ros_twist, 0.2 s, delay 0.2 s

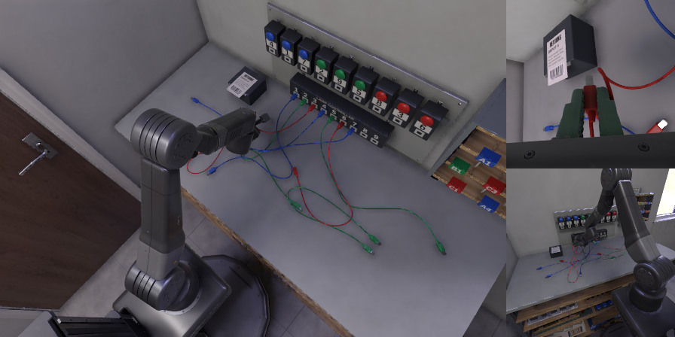R 652 217 151, 62 51 -59, -3 -75 -67, 13. Base. Camera 229 -345 1145, 25 37 -90, 66 -74 -12

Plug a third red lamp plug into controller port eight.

twist: {linear: {x: 0.067, y: -0.245, z: 0.009}, angular: {x: 0.58, y: 0.10, z: -0.36}}
gripper: {position: 0.000}
cmd_vel: {linear: {x: 0.000, y: 0.000}, angular: {z: 0.00}}
